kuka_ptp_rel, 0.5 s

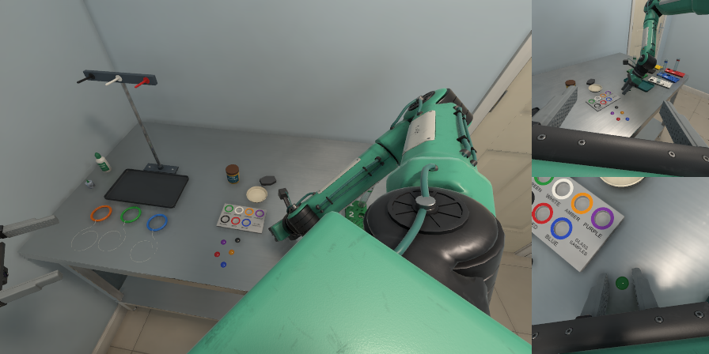R joints 66 77 -123 129 5 -54 -79, 381 -387 816, 50 -8 -86, -14 -99 1, 31. L joints 29 21 -16 100 -71 87 -64, 530 75 1113, -23 -96 -15, -96 25 -10, 110. Torso joints 722. Camera 111 -58 1513, 49 -49 -73, -71 -71 0

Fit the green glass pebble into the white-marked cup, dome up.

R: PTP_REL {A1 0.18, A2 0.45, A3 0.05, A4 0.37, A5 0.18, A6 -0.01, A7 -0.37}
